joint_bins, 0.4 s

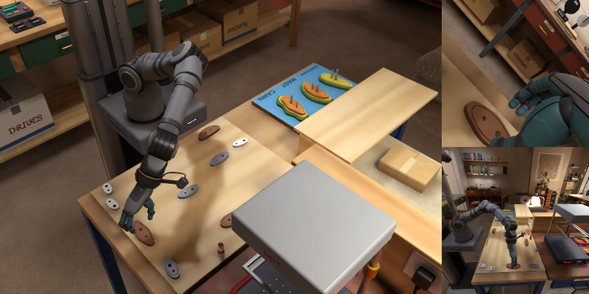R joints -19 58 -73 82 31 50 43, 502 -298 56, 0 1 -100, 4 -100 -1, 41, tips 13 13 104, 18 66 105, 4 66 105. Torso joints 481. Base. Camera 1124 -552 916, -56 47 -69, 66 75 -2

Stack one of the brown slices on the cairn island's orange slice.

130 132 132 130 130 123 130 127 128 128 128 128 128 128 128 128 128 128 128 128 128
